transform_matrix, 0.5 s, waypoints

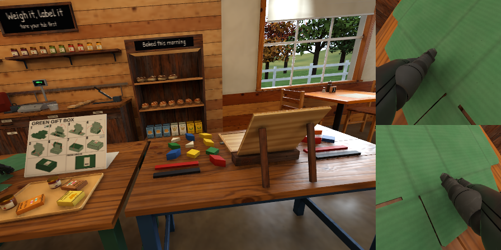R 581 -176 792, -21 -7 -97, 93 30 -22, 24, tips 46 87 62, 22 120 81, 3 128 85, -15 121 81, -33 103 71. L 632 134 794, -25 7 -97, -93 27 26, 24, tips 46 -87 63, 22 -118 84, 2 -129 85, -15 -122 81, -34 -105 70. Base. Camera -138 -1131 1225, 95 -4 -31, -7 -99 -8
right matrix: -0.310 0.926 -0.214 0.581 0.951 0.302 -0.068 -0.176 0.002 -0.225 -0.974 0.792; gripper: 0.024; thumb: 0.046 0.087 0.062; index: 0.022 0.120 0.081; middle: 0.003 0.128 0.085; ring: -0.015 0.121 0.081; little: -0.033 0.103 0.071
left matrix: -0.275 -0.929 -0.247 0.632 -0.961 0.265 0.073 0.134 -0.003 0.258 -0.966 0.794; gripper: 0.024; thumb: 0.046 -0.087 0.063; index: 0.022 -0.118 0.084; middle: 0.002 -0.129 0.085; ring: -0.015 -0.122 0.081; little: -0.034 -0.105 0.070
base: 0.000 0.000 0.000

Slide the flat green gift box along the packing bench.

right matrix: -0.310 0.926 -0.215 0.582 0.951 0.303 -0.068 -0.171 0.002 -0.225 -0.974 0.791; thumb: 0.047 0.087 0.062; middle: 0.004 0.127 0.086; ring: -0.015 0.121 0.082; little: -0.033 0.104 0.072
left matrix: -0.276 -0.928 -0.248 0.629 -0.961 0.267 0.073 0.129 -0.001 0.259 -0.966 0.792; thumb: 0.046 -0.086 0.063; index: 0.023 -0.120 0.082; middle: 0.004 -0.129 0.085; ring: -0.015 -0.121 0.082; little: -0.034 -0.104 0.071
